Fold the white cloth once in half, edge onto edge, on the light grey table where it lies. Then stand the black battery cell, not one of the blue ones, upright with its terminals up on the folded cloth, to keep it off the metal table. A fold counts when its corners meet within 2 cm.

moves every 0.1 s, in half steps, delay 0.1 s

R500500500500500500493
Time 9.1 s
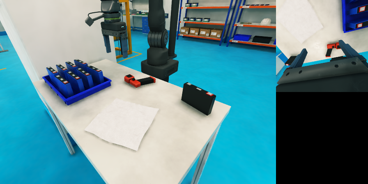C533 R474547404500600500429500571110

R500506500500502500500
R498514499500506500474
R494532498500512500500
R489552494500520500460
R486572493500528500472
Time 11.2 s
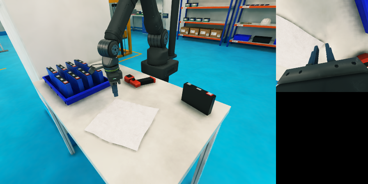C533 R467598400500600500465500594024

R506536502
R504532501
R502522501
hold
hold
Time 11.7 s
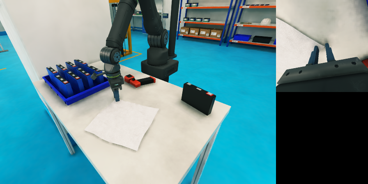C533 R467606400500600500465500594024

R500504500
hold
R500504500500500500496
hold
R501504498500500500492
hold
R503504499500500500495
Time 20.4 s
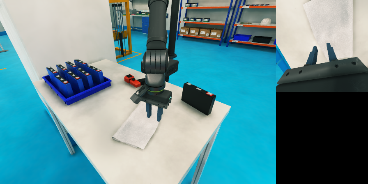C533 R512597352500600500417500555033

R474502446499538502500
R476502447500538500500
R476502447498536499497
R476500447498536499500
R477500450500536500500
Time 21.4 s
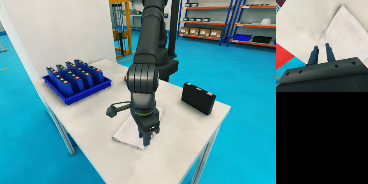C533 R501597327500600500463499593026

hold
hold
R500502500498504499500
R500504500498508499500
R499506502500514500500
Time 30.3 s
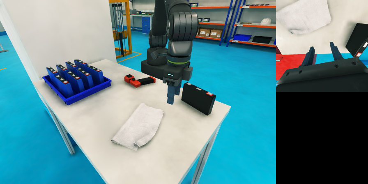C533 R531573355500600500555501583054

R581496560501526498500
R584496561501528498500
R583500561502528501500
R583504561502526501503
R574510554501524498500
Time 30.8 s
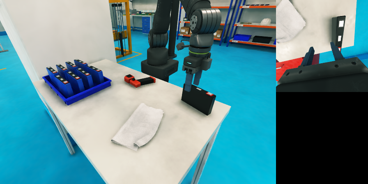C533 R553572371499600500574501567060

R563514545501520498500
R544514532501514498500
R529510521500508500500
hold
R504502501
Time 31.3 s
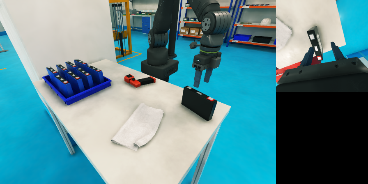C533 R565575381499600500582500557060

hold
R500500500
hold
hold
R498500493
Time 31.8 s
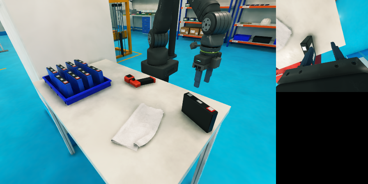C533 R565576381500600500582500557060

R493500483500502500500
R488500468500504500500
R482500455500504500500
R480500448500504500500
R480500448500506500500
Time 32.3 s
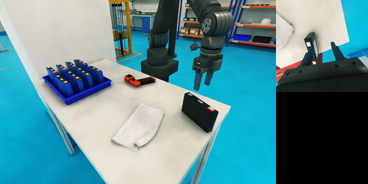C533 R562575373500600500584500555060

R484502461
R490500475
R498500489
R499500496
hold
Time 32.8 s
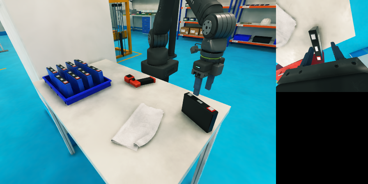C533 R560576366500600500585500553060

hold
R496500492500504500500
R493500485500508500500
R487500472500512500500
R485500465500514500500
R486500468500512500500
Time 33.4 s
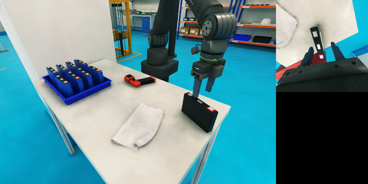C533 R558575362500600500588500547060

R491500478500510500500
R496500488
hold
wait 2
R489500502500502500497
R475500506500504500488
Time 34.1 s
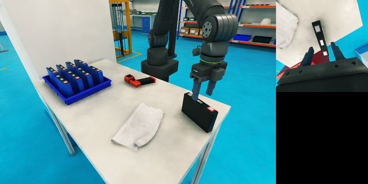C533 R556576358500600500591500542060

R453500513500506500500
R434502519500508500477
R416502523498512499500
R404504526500514500489
R405512528500514500500
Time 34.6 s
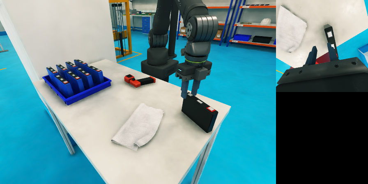C533 R543576361500600500593500536037

R413528531500512500500
R443550531499508502500
R469568527
R491576525
R497568520
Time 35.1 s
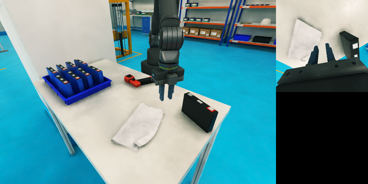C533 R525586368500600500596500528026

R502552513
R501532509
R502516505
hold
hold
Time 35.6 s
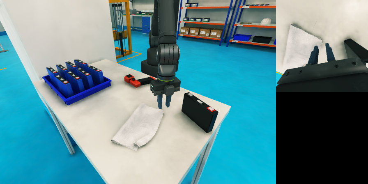C533 R524597371500600500596500528026

hold
R500508500
R500518500
R500528500
R502530501
R502528501
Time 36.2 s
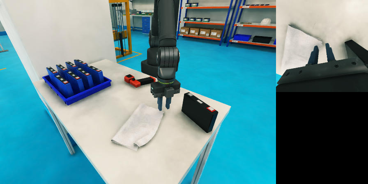C533 R524601371500600500596500528026

R500520500
R498512499
R500510500
hold
hold
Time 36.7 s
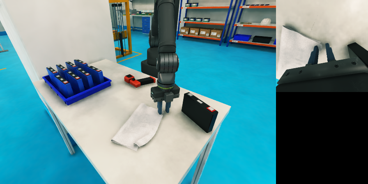C533 R525606371500600500596501528026

hold
R500502500501500498494
R498502499501500498491
R496502499
R496502499500500500487
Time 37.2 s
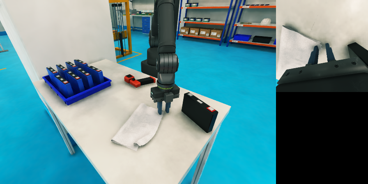C533 R524606371500600500596500528025

hold
R497502501500500500494
R497502501500500500494
R497502501500500500495
R498502499
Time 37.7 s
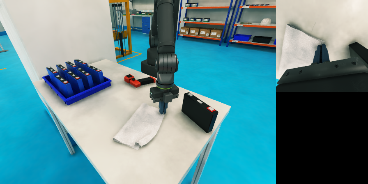C533 R524606371500600500596500528002

R498502499
R496502499
hold
hold
hold
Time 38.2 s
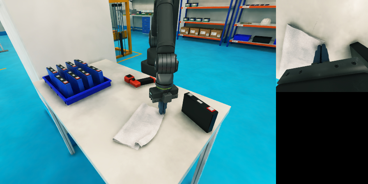C533 R523606371500600500596500528002

R499498502
R501492504
R501488509
R504488512
R502496511
R502502507
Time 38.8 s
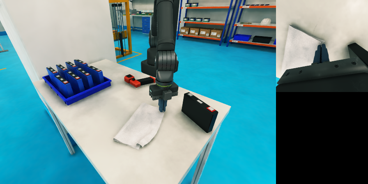C533 R523604373500600500596500528002

R501504504
R501502503
hold
hold
R497500501
R497500503
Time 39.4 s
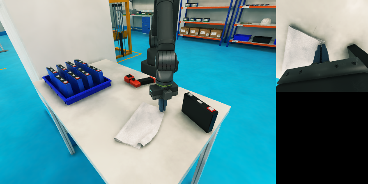C533 R523604374500600500596500528002

R494500504
R494500504500500500528
hold
hold
hold
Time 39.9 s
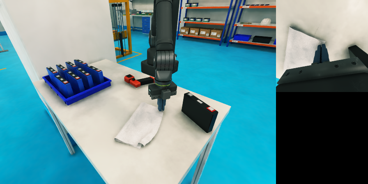C533 R522604375500600500596500528012

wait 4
R500498500
hold
R500498500
hold
hold
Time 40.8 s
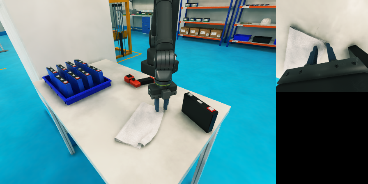C533 R522604374500600500596500528030

hold
R501488498
R498476495500498500500
R488466479500488500500
R480464461500480500497
R471474443500470500500
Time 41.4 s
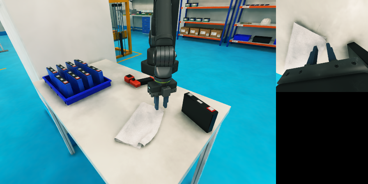C533 R521599371500600500594500533030

R466490433500466500500
R464502428502464501500
R464502426500462500500
R464502428500462500500
R464500428500462500500
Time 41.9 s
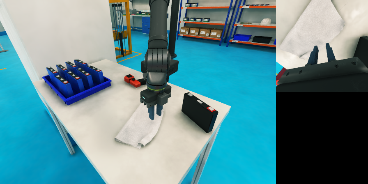C533 R512596354500600500579500561027

R463502425500462500497
R464500428498464499500
R467502436498466499500
R473500444499470502500
R480502459499480502500
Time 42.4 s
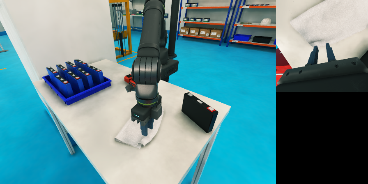C533 R504597335500600500555500583024

R489500477500488500500
R495500490
hold
hold
hold
R498508493
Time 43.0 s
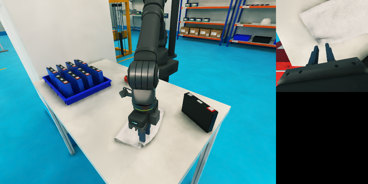C533 R502597331500600501549500587024

R498518489
R497526484
R498530482
R498530487
R496526492
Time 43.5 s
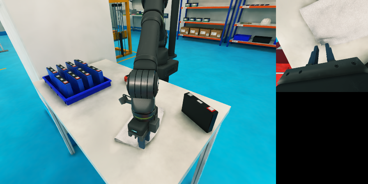C533 R501602327500600501549500587024

R492514493
R487508489
R483502488
R483500488
R482498485
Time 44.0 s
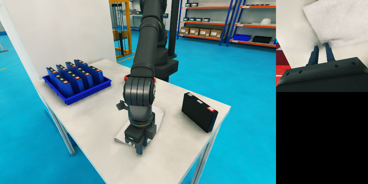C533 R498605325500600501549500587024

R484496486
R489478490
R497460497
R500456500
R500470500
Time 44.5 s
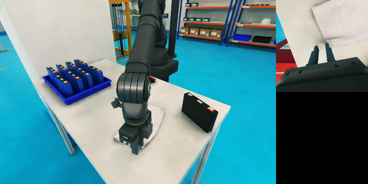C533 R496599322500600500549500587024

R500486500
hold
R500500500
hold
R500500500
R502494501500496500500
R506486502500490500500
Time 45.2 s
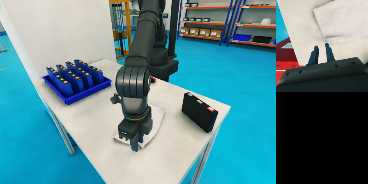C533 R496597322500600500549500587024

R509474505500484500500
R513462507500476500500
R516450508500468500500
R519446511500464500500
R523452514500462500500
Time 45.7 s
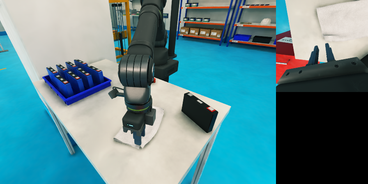C533 R498589323500600500532500595024

R524456515500460500503
R525464513500462500500
R526470516500462500504
R529476514500462500500
R530480517500462500500
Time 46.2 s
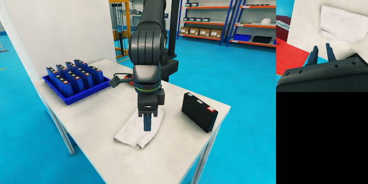C533 R505578327500600500498500600028

R530484517500462500500
R532486518501462498505
R532490518503462499500
R534494518502462501503
R534496518500462500500
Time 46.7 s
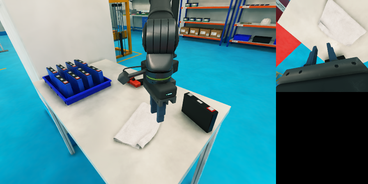C533 R513574332500600500464500593033

R534498518500462500503
R533496520500462500500
R534496518500462500503
R534498518500462500500
R536498519500462500503
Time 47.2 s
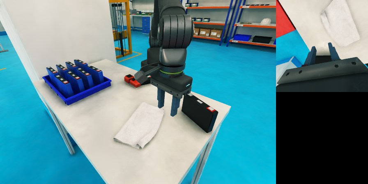C533 R521573337500600500434500575042

R533498520500462500500
R535500521500462500503
R534498518500462500500
R534498518503462499500
R536498519503462499500
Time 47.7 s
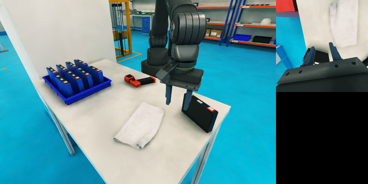C533 R530573342500600499412500548048

R535498521500462500505
R534498518500462500500
R536500519500462500503
R536500519500462500500
R535500521500462500500
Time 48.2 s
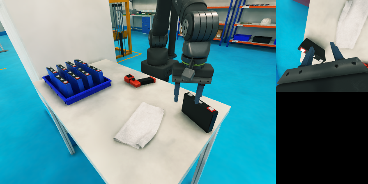C533 R539572348500600500401500515056

R537502521500462500500
R537504521500462500503
R540506520500462500500
R539510522500462500500
R537510521500466500500
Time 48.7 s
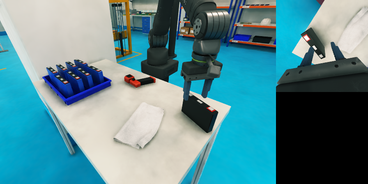C533 R549573353500600500402500480059

R532510518500472500500
R523508512503480499500
R514506507503488499500
R505502504500496500500
hold
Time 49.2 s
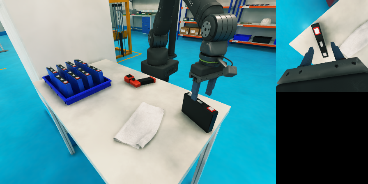C533 R556575357500600500409500459059

R500500500500500500500
hold
R500502500
R499508502
R501516503
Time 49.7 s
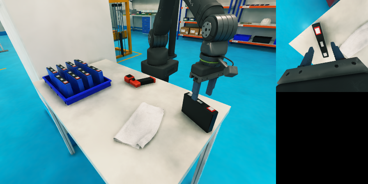C533 R556576358500600500409500458059

R501530504
R501544504500498500500
R499552504
R499550502500500500495
R500542500
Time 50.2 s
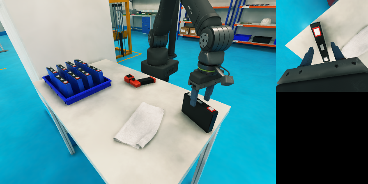C533 R556584359500600500410500457059

R500532500500500500491
R500524500
R500518500
R501510498
hold
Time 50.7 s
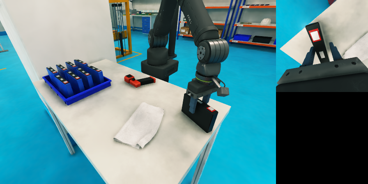C533 R556593359500600501409500458050

R500500500
R500500500498500499460
R500500500500500500460
R500500500500500500470
hold
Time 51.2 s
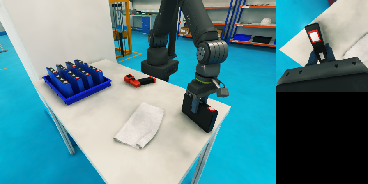C533 R556593359500600500409500458027

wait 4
R500488500
R498476499500502500500
R487460495500510500500
R472454490500520500500
R458460487500530500500
R450476485500536500500
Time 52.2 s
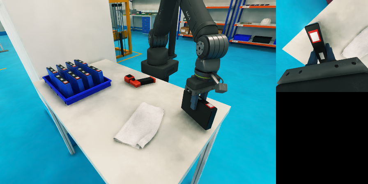C533 R553587358500600500407500464027

R446488483500538500500
R447494481498538499500
R448496484497538501500
R448496486500538500500
R448494484500538500500
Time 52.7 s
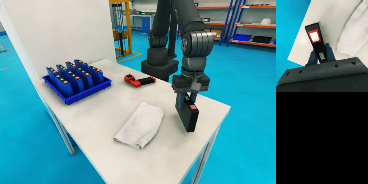C533 R540585353500600500400500497027

R446494483500540500500
R450494485500538500500
R446496483500538500500
R452494485500534500500
R460496488500528500500
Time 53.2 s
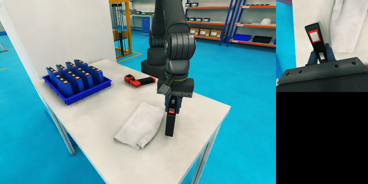C533 R527585349500600500405500532027

R474494491499520502500
R483496494499514502500
R492494497
hold
hold
